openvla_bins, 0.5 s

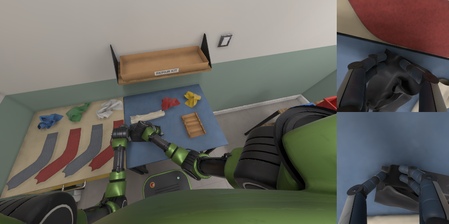R -92 195 905, -1 53 85, -94 29 -19, 28, tips 0 -24 145, 12 21 146, -12 22 147. L -294 189 908, 0 54 84, -35 -79 50, 29, tips 0 24 145, 12 -22 146, -12 -23 146. Base. Camera 1669, 0 -53 -85

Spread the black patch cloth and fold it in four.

123 130 127 128 128 128 25 128 132 128 128 123 128 128 122 128 128 128 128 128 128 128 31 128 125 128 128 133 128 128 133 128 128 128 128
